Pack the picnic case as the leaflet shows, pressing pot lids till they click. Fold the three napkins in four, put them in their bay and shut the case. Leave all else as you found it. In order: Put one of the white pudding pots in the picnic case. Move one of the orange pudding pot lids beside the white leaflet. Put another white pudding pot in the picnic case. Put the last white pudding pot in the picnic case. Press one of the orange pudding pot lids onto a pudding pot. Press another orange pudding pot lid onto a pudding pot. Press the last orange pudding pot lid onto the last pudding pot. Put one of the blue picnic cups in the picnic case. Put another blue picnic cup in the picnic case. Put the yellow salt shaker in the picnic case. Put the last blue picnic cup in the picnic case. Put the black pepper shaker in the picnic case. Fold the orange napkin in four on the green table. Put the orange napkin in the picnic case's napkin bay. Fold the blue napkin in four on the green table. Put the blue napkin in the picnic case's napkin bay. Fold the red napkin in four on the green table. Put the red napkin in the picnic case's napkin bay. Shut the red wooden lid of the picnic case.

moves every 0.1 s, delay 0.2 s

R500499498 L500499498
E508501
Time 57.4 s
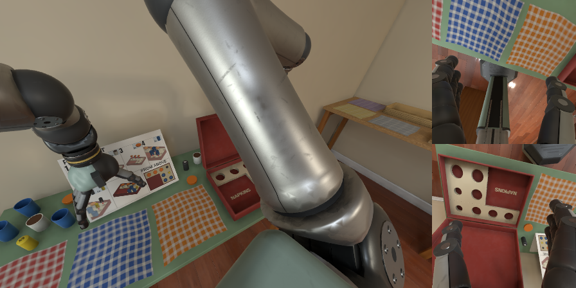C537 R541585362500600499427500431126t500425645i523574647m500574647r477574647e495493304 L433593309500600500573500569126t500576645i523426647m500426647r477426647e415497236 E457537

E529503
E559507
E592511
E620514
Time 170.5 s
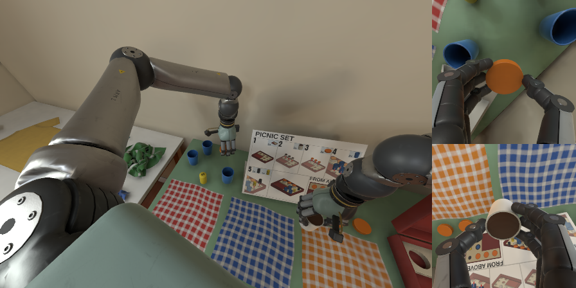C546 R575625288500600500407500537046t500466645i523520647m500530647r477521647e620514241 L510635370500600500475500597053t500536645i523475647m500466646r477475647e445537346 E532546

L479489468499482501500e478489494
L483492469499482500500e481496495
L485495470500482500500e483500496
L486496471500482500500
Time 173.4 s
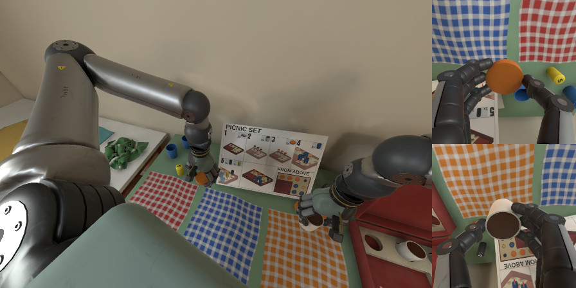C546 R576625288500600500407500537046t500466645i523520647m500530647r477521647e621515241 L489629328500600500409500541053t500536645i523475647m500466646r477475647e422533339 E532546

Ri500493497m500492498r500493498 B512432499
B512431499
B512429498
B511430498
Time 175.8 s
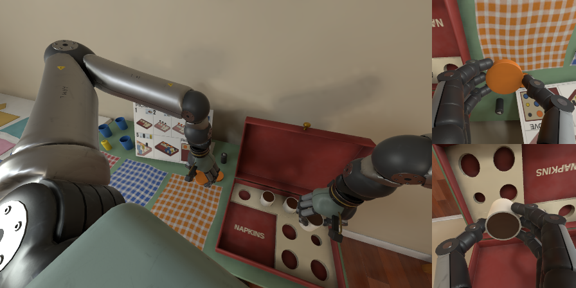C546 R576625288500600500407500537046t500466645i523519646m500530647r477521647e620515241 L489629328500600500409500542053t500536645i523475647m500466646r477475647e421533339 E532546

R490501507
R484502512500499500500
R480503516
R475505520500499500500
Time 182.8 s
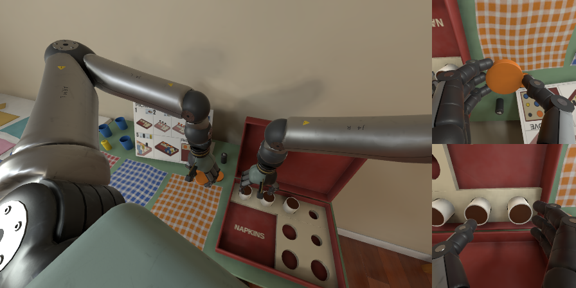C546 R545639317500600501402500520084t500448645i523550647m500550647r477550647e595528272 L489629328500600500409500541053t500536645i523475647m500466646r477475647e422533339 E532546

R537485471500489499500 L501499499
R537487470500489499500 L507500497
R538488469499489500500 L514500496
R539491469499488500500e526489465 L522501495
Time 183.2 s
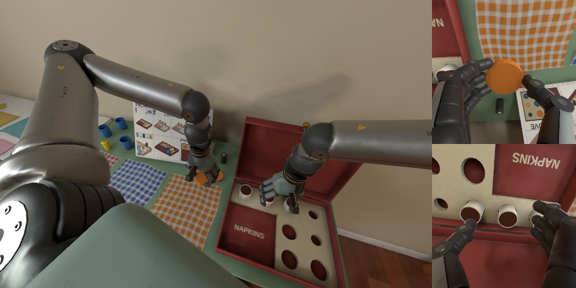C546 R561633305500600501400500504084t500448645i523550647m500550647r477550647e609520259 L490629328500600500409500541053t500536645i523475647m500466646r477475647e423533339 E532546

R539495469500487499500e524491464 L529502494
R539497468500486499500e524495463 L536502492500499500500
R538498468500486500500e527503459 L540502492
R539499468500485500500e528513457 L543503491
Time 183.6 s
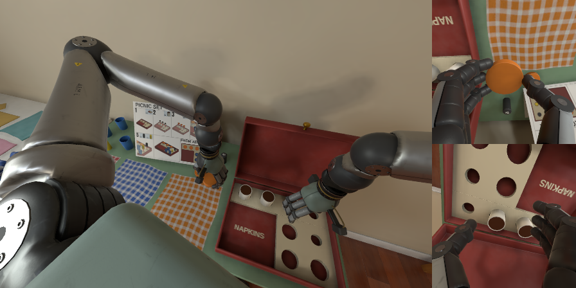C546 R577630291500600500401500485084t500448645i523550647m500550647r477550647e621517242 L500630326500600500409500541053t500536645i523475647m500466646r477475647e437531343 E532546

R539499468499485499500e528521456 L544503491
R536498470499487499500e522517457 L544502491500499500500
R532499473500488499500 L543503491
R526499477500489499500e511511467 L542503491
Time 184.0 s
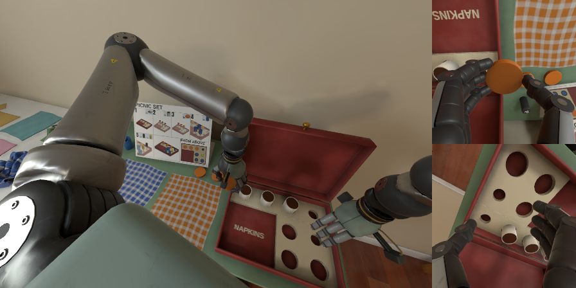C546 R596629277499600500408499461084t500448645i523550647m500550647r477550647e632523221 L521631323499600500408499540053t500536645i523475647m500466646r477475647e458530345 E532546

R522498481499491499500e510514472 L542503493
R515499486499494499500 L542504493
R510499491500496499500 L542505493
R504499496 L541505493501500499500e541506486
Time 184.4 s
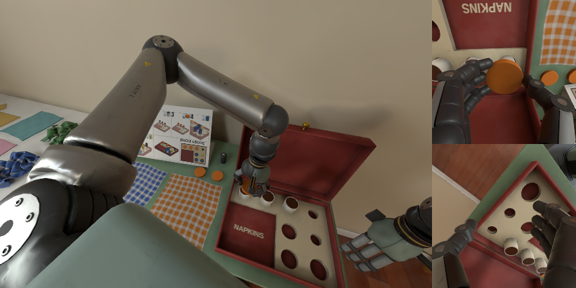C546 R605629269499600500414499449084t500448645i523550647m500550647r477550647e637528208 L538633320499600500408499540053t500536645i523475647m500466646r477475647e478532342 E532546

R500499498 L541505493e539504484
L542505493e538505482
L540505493
L536506494
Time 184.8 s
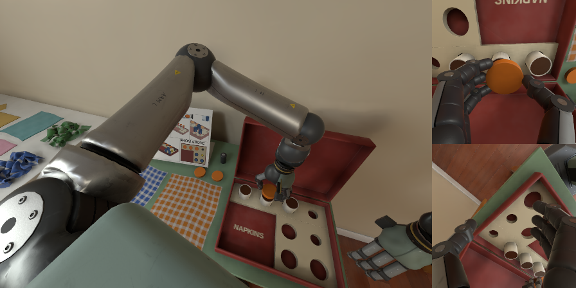C546 R607629267500600500415500447084t500448645i523550647m500550647r477550647e637529206 L558636317499600500408499540053t500536645i523475647m500466646r477475647e495535335 E532546

L529507495
L522509496
L517510496
L513509497
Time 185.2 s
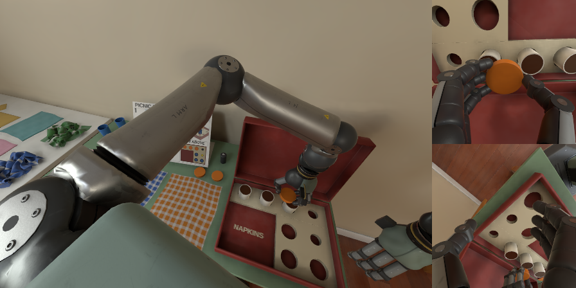C546 R607629268500600500415500447084t500448645i523550647m500550647r477550647e636528206 L573639315499600500408499540053t500536645i523475647m500466646r477475647e507539328 E532546

L509508497i500507499m500507499r500508499
hold
L500500500
hold
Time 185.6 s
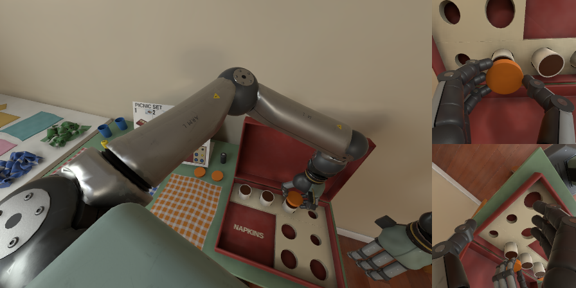C546 R607629268500600500415500447084t500448645i523550647m500550647r477550647e636528206 L579643313499600500408499540053t500536645i523475647m500466646r477475647e511542325 E532546

hold
hold
hold
R498499500 L498499500
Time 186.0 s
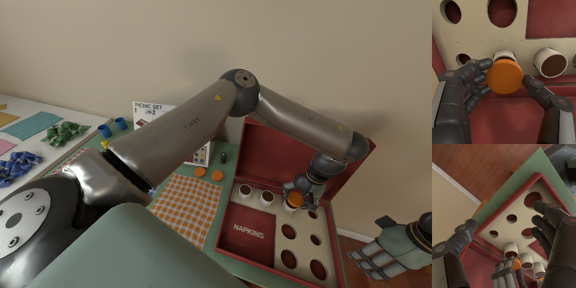C546 R607629268500600500415500447084t500448645i523550647m500550647r477550647e637528206 L579643313500600500408500540053t500536645i523475647m500466646r477475647e511542325 E532546

R497499501 L497499500
hold
hold
hold
L499504499t500483497i500509498m500509499r500510497
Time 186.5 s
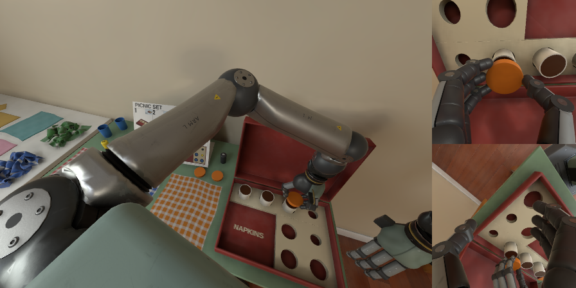C546 R607629268500600500415500447084t500448645i523550647m500550647r477550647e637528207 L578643314500600500408500540053t500536645i523475647m500466646r477475647e511542325 E532546

L499509499t500475493i500513496m500513497r500514495
L499511500t500473492i500514496m500514497r500515495
L499510500t500472492i500515496m500515497r500516496
L499508500r500515496
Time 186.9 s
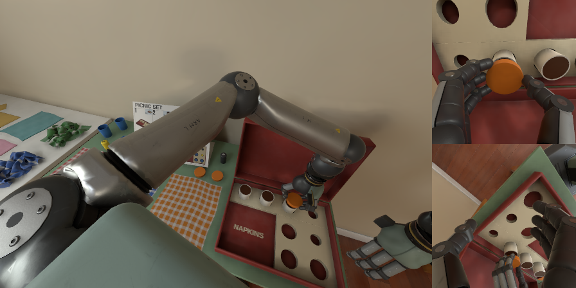C546 R607629268500600500415500447084t500448645i523550647m500550647r477550647e636528207 L579646314500600500408500540052t500536645i523476647m500467646r477475647e512544325 E532546

L499507500
L499505499
L498504499
L498503500
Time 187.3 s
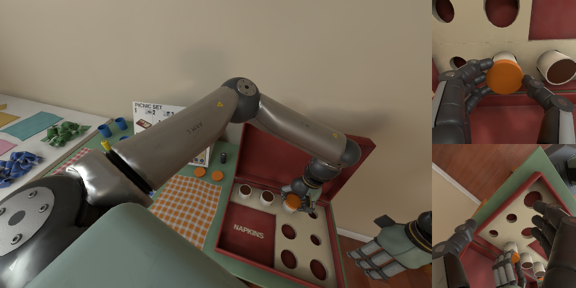C546 R607629268500600500415500447084t500448645i523550647m500550647r477550647e636528207 L579650314500600500408500540051t500536645i523476647m500467646r477475647e512546324 E532546

L498503500
L499503499
L499503499
L498503500
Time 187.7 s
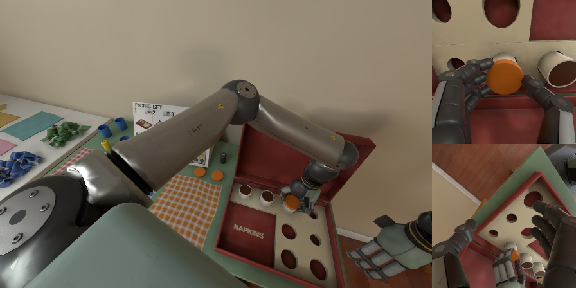C546 R607629268500600500415500447084t500448645i523550647m500550647r477550647e636528207 L579652314500600500408500540051t500536645i523476647m500467646r477475647e512548324 E532546

L498502500
hold
hold
L499502500
L499503500e503501497
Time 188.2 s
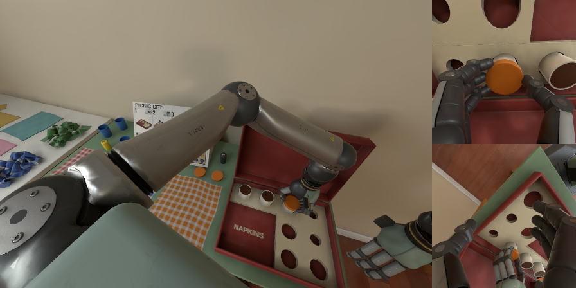C546 R607629268500600500415500447084t500448645i523550647m500550647r477550647e637528207 L579653314500600500408500540051t500536645i523476647m500467646r477475647e513548324 E532546

L498503499e503500497
L498504499
L498505500
L498505500
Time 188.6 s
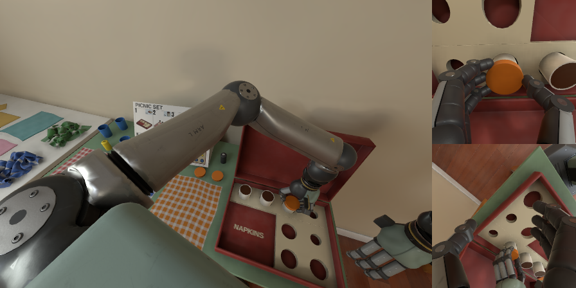C546 R607629268500600500415500447084t500448645i523550647m500550647r477550647e637528207 L579653314500600500408500540051t500536645i523476647m500467646r477475647e513548324 E532546

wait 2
L498506500
hold
L498507500
hold
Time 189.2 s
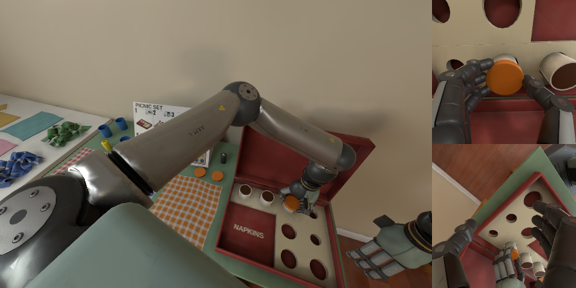C546 R607629268500600500415500447084t500448645i523550647m500550647r477550647e637528208 L579653314500600500408500540051t500536645i523476647m500467646r477476647e513548324 E532546

hold
L498504500
L498501500
L498499499
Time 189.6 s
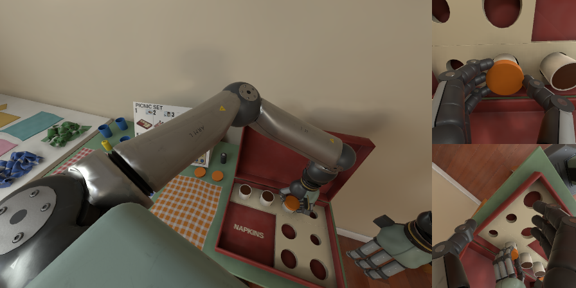C546 R607629268500600500415500447084t500448645i523550647m500550647r477550647e637529208 L579653314500600500408500540051t500536645i523476647m500467646r477476647e513548324 E532546

L498497499
L498495500
L498493500
hold
